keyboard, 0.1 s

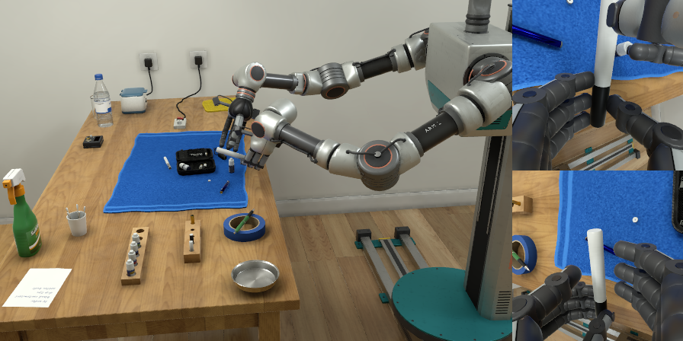R -97 640 1630, -31 80 -52, -21 47 86, 32, tips 0 -25 145, 23 24 147, 0 24 147, -23 24 147. L -34 685 1612, -38 78 49, 13 -48 87, 10, tips 0 16 144, 23 -11 146, 0 -12 146, -23 -12 146. Base. Camera 769, -1 41 91, 100 3 0

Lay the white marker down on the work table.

R> a2 f6 s3 L> x10
